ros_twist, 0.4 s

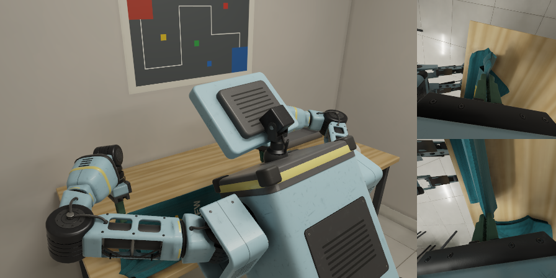R 418 -255 174, -23 -1 -97, 97 0 -23, 4. L 424 378 173, -24 0 -97, 97 0 -24, 4. Base. Camera -395 596 779, 76 -52 -39, -57 -82 -2

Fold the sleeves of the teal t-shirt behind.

right_twist: {linear: {x: 0.065, y: -0.001, z: -0.054}, angular: {x: 0.02, y: 0.09, z: 0.00}}
right_gripper: {position: 0.002}
left_twist: {linear: {x: 0.064, y: 0.002, z: -0.054}, angular: {x: 0.01, y: 0.08, z: 0.01}}
left_gripper: {position: 0.001}
cmd_vel: {linear: {x: 0.000, y: 0.000}, angular: {z: 0.000}}
